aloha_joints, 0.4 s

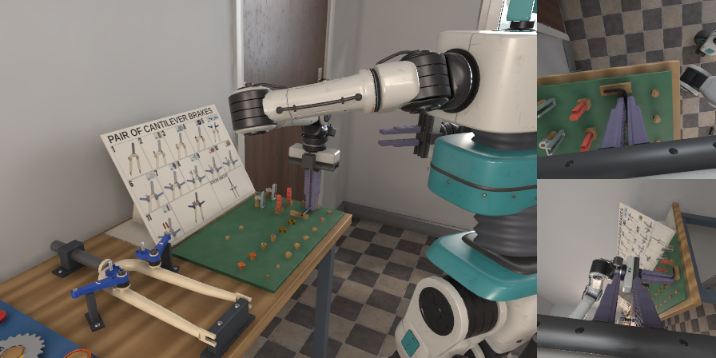R joints 32 45 -60 111 140 -27 -2, 390 51 198, 11 99 0, 0 0 -100, 22. L joints 64 66 -84 120 72 -79 6, 366 285 30, 0 -1 -100, -75 -66 0, 5. Torso joints 384. Base. Camera -550 754 513, 87 -32 -37, -34 -94 1
[1.121, 1.155, -1.471, 2.094, 1.256, -1.385, 0.110, 0.04, 0.554, 0.778, -1.046, 1.945, 2.451, -0.477, -0.033, 0.17, 0.384, 0.000, 0.000, 0.000]

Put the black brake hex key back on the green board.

[1.112, 1.150, -1.475, 2.085, 1.248, -1.375, 0.108, 0.00, 0.555, 0.777, -1.046, 1.943, 2.451, -0.477, -0.032, 0.17, 0.384, 0.000, 0.000, 0.000]
